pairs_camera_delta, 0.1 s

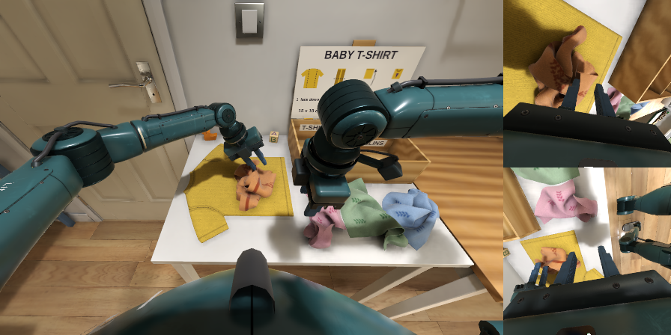R 114 65 390, 1 60 80, -1 80 -60, 40. L 22 -13 635, 48 59 65, 87 -40 -29, 29. Base. Head 0 45. Camera 1293, 0 -71 -71

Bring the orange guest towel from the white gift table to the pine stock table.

R: position x=+0 y=+0 z=+0 rotation rx=+0.1 ry=+0.0 rz=+0.0 | L: position x=+4 y=+0 z=+0 rotation rx=-0.6 ry=-4.9 rz=+4.9 | base forward=+0 left=+0 turn_left=+0.0
